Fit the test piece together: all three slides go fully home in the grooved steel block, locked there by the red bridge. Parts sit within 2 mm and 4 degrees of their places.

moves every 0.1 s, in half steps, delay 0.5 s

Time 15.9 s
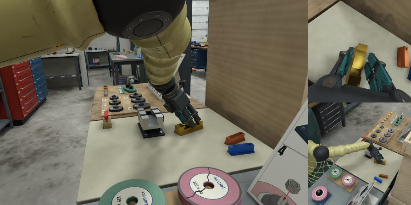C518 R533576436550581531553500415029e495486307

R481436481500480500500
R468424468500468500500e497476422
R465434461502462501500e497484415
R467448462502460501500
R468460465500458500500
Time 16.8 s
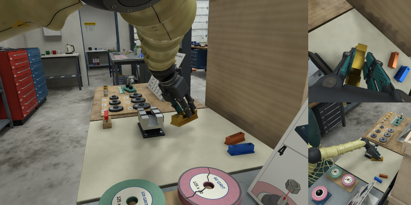C518 R525560427537581546578500437030e493480288

R464484460502458501500
R462490459502460501500
R460498458500458500500
R461506456500458500500
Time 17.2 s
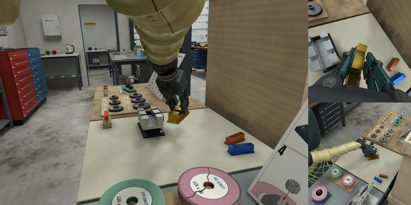C518 R519555420524581553591500459030e492481274

R460516455502460501500
R461532461502462501500
R466544471500466500500
R473536497500478500500
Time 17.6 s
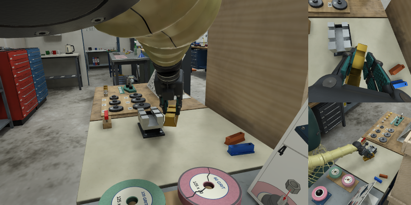C518 R511554411506581558599500489030e491487261

R479518518
R486502526
R490496522
R495494511
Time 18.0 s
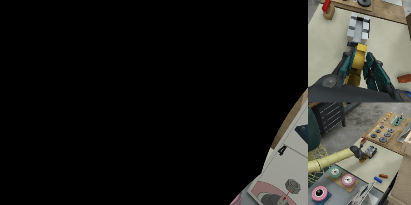C518 R503563403488581558598500519030e490495253

hold
hold
hold
hold
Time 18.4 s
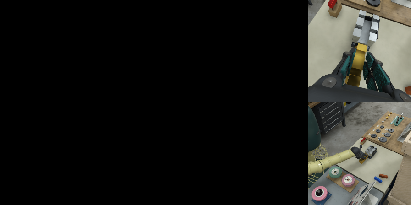C518 R500565408488581558598500521030e492496258

hold
hold
R497492501
hold
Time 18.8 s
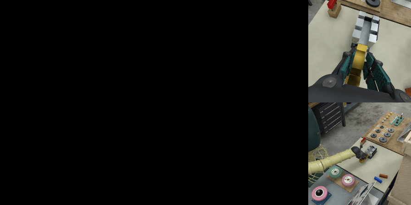C518 R500565408488581558598500521030e492496258

hold
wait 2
R501494503500496500500
R500494507500494500500
R498496511
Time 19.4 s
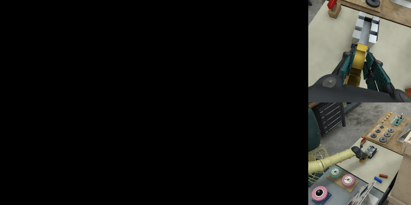C518 R500565408488581558598500521030e492496258

R495494511
R496492510
R497492508
R496494507
R495494508
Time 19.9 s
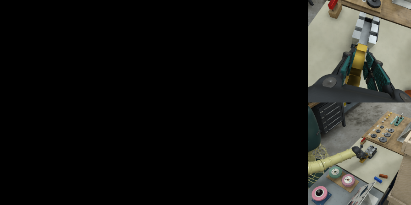C518 R501565409486581557597500524030e493496260

R496492510
R496492510
hold
R496494502
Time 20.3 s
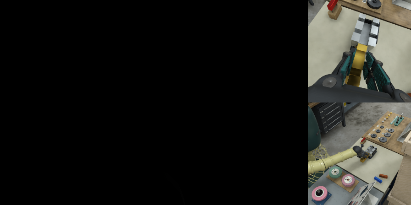C518 R500565412486581557597500524030e493496262

hold
hold
R495492508
R492492516
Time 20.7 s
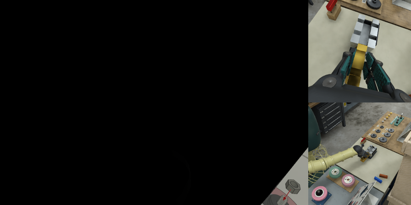C518 R500565414486581557597500523030e493495264

R491494525
R490494527
R491494525
R492498521500498500516
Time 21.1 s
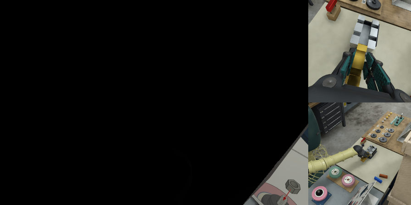C518 R500565414486581557597500523030e494495265

R494498510
hold
hold
R501502498
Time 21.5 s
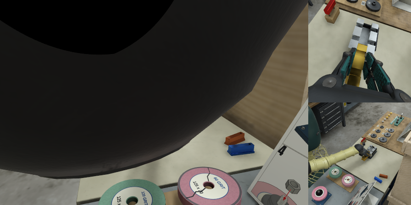C518 R498565420486581557597500523030e495494270

R504500486
R506500468
R512502448
R516508434
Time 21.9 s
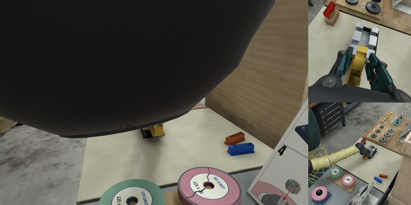C518 R497565421486581557597500524046e495494271

R518518426
R518526426500500500497
R514530438500500500497
R511530453
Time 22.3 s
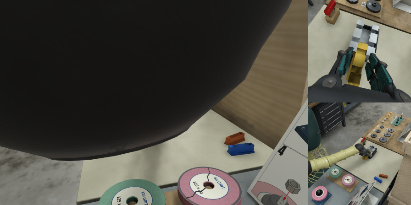C518 R499565416486581557597500524046e494495265

R506518475
hold
hold
R498498503499500502465
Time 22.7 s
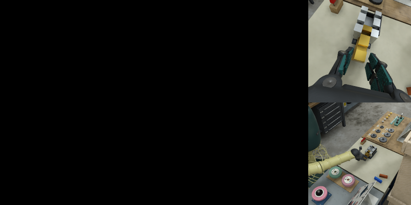C518 R503569401486580558597499524043e490500251

Re502508501
hold
hold
hold
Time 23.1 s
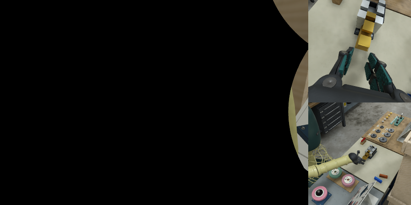C518 R504573396486580558597499524043e489501248

R497500508
R495500516
R492500523
R491500530
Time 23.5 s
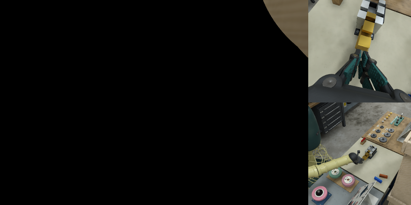C518 R504573396486581557597500524006e489502248

R490500539
R489500543
R488502545
R488502542
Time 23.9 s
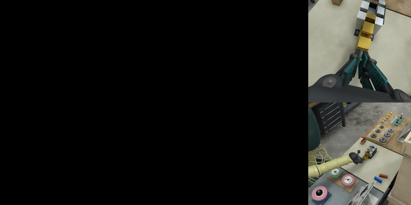C518 R503573398486581557597500524006e490502250

R489500540
R490500538
R489500536
R490500531
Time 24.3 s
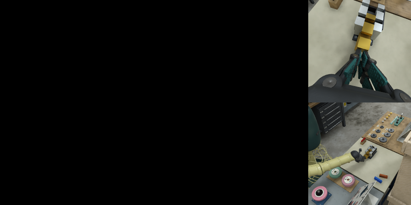C518 R501573407486581557597500524005e493500258

R493500526
R494500520
R494500513
hold
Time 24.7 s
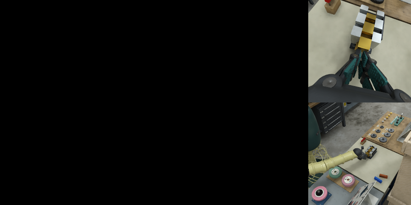C518 R499573415485581557597501524006e495499266

hold
R502476494
R507454485501502498504
R522444483499510497500
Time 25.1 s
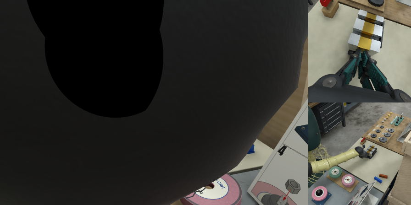C518 R498573418486581557597501524006e495499269

R543452489498522499513
R581472492500540500500
R612490491500558500510
R625500490500568500500
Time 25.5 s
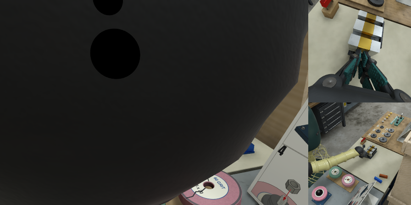C518 R499570418486581558597500523006e494497267

R622504490499572497509e497466524
R617504492499574497500e500468538
R615504490499576497510e501472546
R622504490499574497500
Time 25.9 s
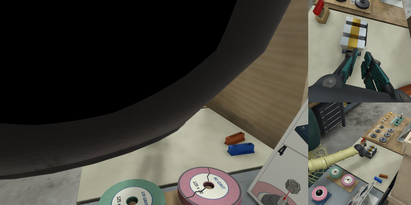C518 R512562415499581559600500501024e493490265

R623508489499570497503
R611508490499556497500
R588510492499540497500
R555514495499524497500
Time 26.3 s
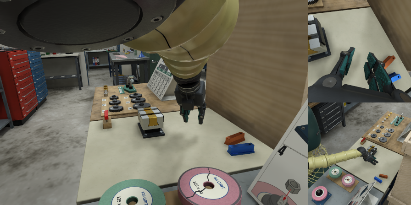C518 R538562413529581551587501450041e493484272

R530518498
R510512499
R503504499
hold
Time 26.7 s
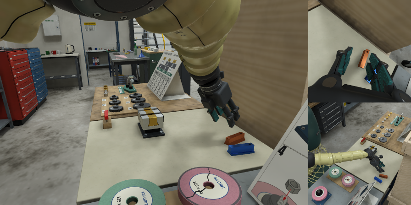C518 R565565410549581532554501416049e494483285

hold
hold
hold
R497518501500500500497
